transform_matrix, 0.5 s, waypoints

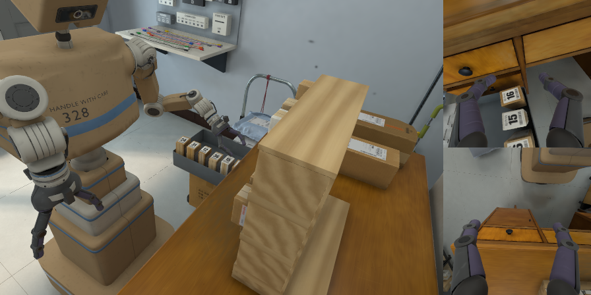R 349 -279 406, 0 0 -100, 0 100 0, 126, tips 0 -74 146, 0 74 147. L 422 427 244, 83 -8 -55, -18 -97 -14, 77, tips 0 47 146, 0 -46 146. Base. Camera 786 -456 915, -36 73 -58, 86 50 8
right matrix: -1.000 -0.001 -0.002 0.349 -0.001 1.000 -0.001 -0.279 0.002 -0.001 -1.000 0.406; gripper: 0.126; thumb: 0.000 -0.074 0.146; index: 0.000 0.074 0.147
left matrix: 0.529 -0.181 0.829 0.422 -0.216 -0.973 -0.075 0.427 0.821 -0.139 -0.554 0.244; gripper: 0.077; thumb: 0.000 0.047 0.146; index: 0.000 -0.046 0.146
base: 0.000 0.000 0.000

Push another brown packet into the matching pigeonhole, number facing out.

right matrix: -1.000 -0.001 -0.001 0.349 -0.001 1.000 0.000 -0.279 0.001 0.000 -1.000 0.406
left matrix: 0.715 0.052 0.697 0.428 0.031 -0.999 0.042 0.470 0.699 -0.009 -0.715 0.180; index: 0.000 -0.047 0.146
